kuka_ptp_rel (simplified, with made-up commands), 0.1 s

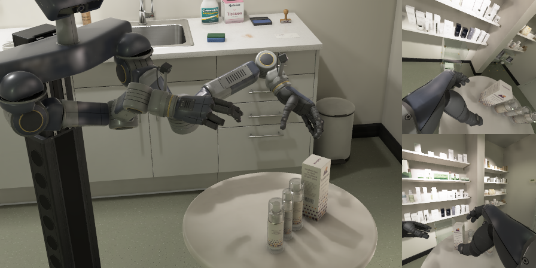R joints -70 76 61 103 -20 -69 -9, 564 74 1235, 41 68 -60, 87 -11 48, 64, tips 15 8 125, 24 86 126, 6 87 125, -10 40 67, -22 39 60. L joints -14 82 71 82 -27 -91 10, 651 305 1136, 42 -71 -56, -75 -62 23, 90, tips 15 6 124, 21 -99 125, 4 -100 125, -12 -100 122, -28 -100 105. Torso joints 601. Camera 1377 -987 1879, -58 68 -46, 77 64 -3

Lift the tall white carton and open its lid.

R: PTP_REL {A1 -1.51, A2 -1.60, A3 1.47, A4 -1.00, A5 4.54, A6 4.76, A7 -0.37}
R: GRIP(63.9)
L: PTP_REL {A1 1.35, A2 -0.61, A3 2.51, A4 -3.53, A5 4.25, A6 1.46, A7 -2.49}
L: GRIP(89.9)
